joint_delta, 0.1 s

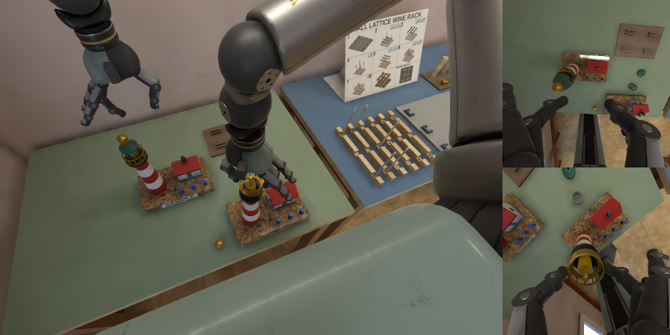R joints 120 28 -114 135 -67 14 -41, 365 -120 1065, -2 -3 -100, -59 -81 4, 53, tips 0 -37 145, 23 92 138, 0 34 146, -23 91 138. L joints 130 8 -129 85 -62 41 -107, 585 75 1164, 0 1 -100, 0 -100 -1, 55, tips 0 37 145, 23 -102 129, 0 -36 147, -23 -103 129. Torso joints 817. Base. Head -21 57. Camera 121 -26 1530, 50 -19 -84, -36 -93 0

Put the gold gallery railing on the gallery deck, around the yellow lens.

R489497493500504483501485t500509499i500494503m500488498r500494504 L501500500501500500500501t500501500i500500500m500500500r500501501 B500500500
